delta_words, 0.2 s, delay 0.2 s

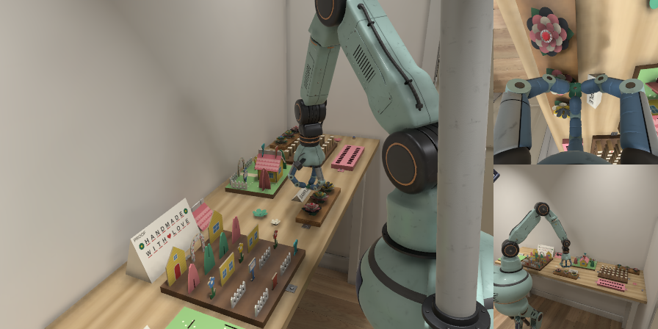R 170 548 1077, 1 100 3, -50 -2 86, 19, tips 0 -19 132, 15 8 132, -15 8 132. Base. Camera 616, -2 39 92, 100 5 0

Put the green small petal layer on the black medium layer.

R right 63 up 5 away 68 tipnear 1 ccw 1 close 3t500500500i498499499m502499499 B500500500
